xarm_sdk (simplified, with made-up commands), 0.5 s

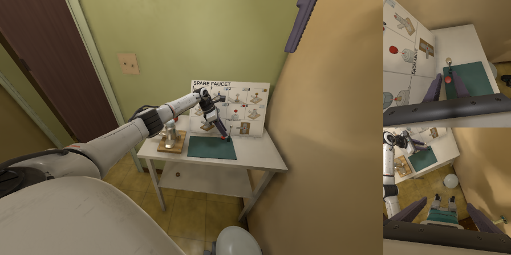R 372 2 506, 0 0 -100, 0 -100 0, 128. L 696 256 60, 30 -47 -83, -85 -53 0, 34. Base. Head 38 37. Camera 138 54 515, 63 49 -60, 62 -79 0
right.set_servo_cartesian([372.5, 2.4, 505.7, -180.0, 0.0, 0.0])
right.set_gripper_position(850)
left.set_servo_cartesian([695.9, 255.8, 60.0, -179.8, -33.9, -58.1])
left.set_gripper_position(229)
base.move(0.0, 0.0, 0.0)
head.move(38.1, 36.9)

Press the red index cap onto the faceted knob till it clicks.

left.set_servo_cartesian([696.5, 255.3, 42.6, -179.8, -33.8, -58.1])
base.move(0.1, 0.2, 0.0)
head.move(38.1, 36.8)
